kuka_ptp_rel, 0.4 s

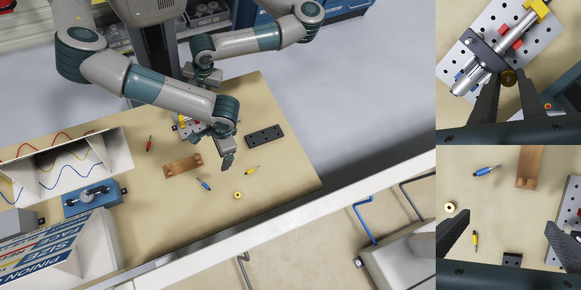R joints 107 4 -116 68 -64 75 -32, 698 11 148, -1 0 -100, -100 3 1, 122. L joints 89 25 -92 124 -93 88 -119, 459 56 95, 0 0 -100, -62 -79 0, 27. Torso joints 660. Camera 960 -148 942, -32 20 -93, 40 92 6

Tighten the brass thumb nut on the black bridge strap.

R: PTP_REL {A1 0.28, A2 0.00, A3 0.14, A4 -0.09, A5 0.19, A6 0.32, A7 -0.09}
L: PTP_REL {A1 1.36, A2 -0.07, A3 -0.88, A4 0.31, A5 0.49, A6 -0.83, A7 -10.85}
L: GRIP(0.0)
SET_torso({t1 -4.1})
